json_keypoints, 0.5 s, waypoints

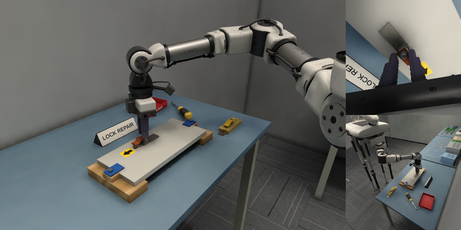R 725 140 83, 0 -1 -100, -96 27 0, 20. Base. Camera 163 506 459, 68 -59 -43, -65 -76 1
{"arm": {"points": [724.9, 141.1, 203.1, 744.5, 135.0, 83.2, 706.2, 145.8, 83.1]}, "base": [0.0, 0.0, 0.000]}

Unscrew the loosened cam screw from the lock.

{"arm": {"points": [724.8, 141.1, 203.6, 728.4, 121.4, 83.6, 721.9, 160.7, 83.6]}, "base": [-0.4, 0.0, 0.000]}
